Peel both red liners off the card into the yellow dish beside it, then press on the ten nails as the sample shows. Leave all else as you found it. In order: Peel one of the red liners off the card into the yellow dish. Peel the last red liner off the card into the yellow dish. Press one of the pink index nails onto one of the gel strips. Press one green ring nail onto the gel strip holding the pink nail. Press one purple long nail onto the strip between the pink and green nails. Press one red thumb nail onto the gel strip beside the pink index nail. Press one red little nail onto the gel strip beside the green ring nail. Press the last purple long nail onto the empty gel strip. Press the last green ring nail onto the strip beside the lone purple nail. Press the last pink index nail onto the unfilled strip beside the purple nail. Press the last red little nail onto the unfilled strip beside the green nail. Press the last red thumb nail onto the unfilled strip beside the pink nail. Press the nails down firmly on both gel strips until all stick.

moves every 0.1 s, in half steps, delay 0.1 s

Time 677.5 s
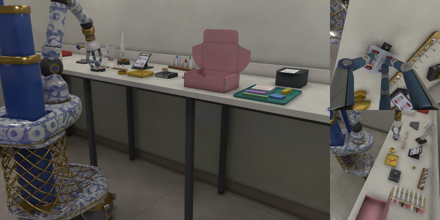C518 R391578739512598516560480577019t500465646i507504647m493504647e372484654

hold
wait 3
R500496500
R497490501
R492492507
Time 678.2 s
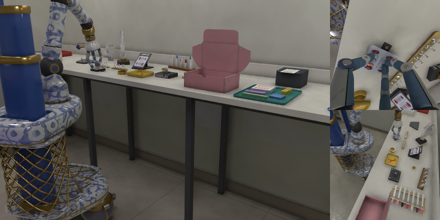C518 R391577739512598516560480577019t500465646i507504647m493504647e372484654

R485498512
R488504510t500499500
R495508504
hold
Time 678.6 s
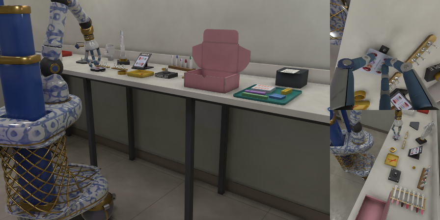C518 R388577740512598516560480577019t500464646i507504647m493504647e373484655

R500504500
Rt500501500
Rt500501500
Rt500502500
